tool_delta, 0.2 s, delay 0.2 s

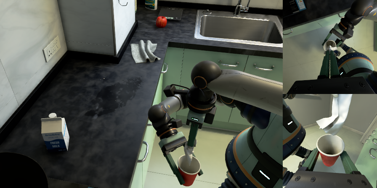R 154 714 463, 43 40 -81, -88 0 -47, 58. L 142 564 479, -2 100 2, 38 -2 93, 2. Camera 782, 0 63 77, 100 0 0

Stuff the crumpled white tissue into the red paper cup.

R500500500500500500499 L500497543499500499498
